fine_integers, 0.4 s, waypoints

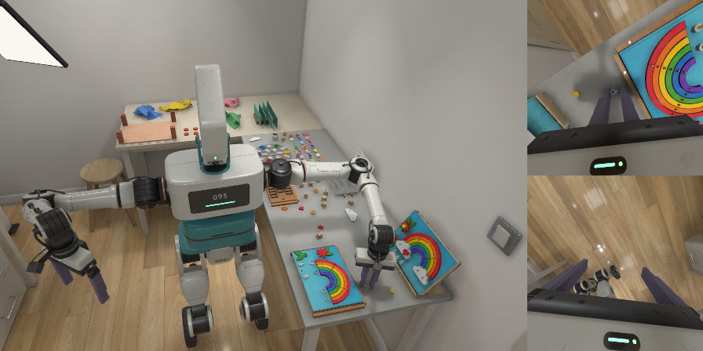R 330 -420 232, 0 0 -100, -64 -77 0, 128. L 386 489 14, 0 0 -100, -41 -91 0, 22. Base. Camera 1016 -99 1064, -77 22 -59, 26 96 2
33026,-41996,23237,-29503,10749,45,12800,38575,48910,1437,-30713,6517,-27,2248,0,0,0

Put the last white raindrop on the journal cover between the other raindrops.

33001,-41997,23245,-29503,10750,44,12800,38207,47999,6138,-30262,8333,-75,0,-25,0,0
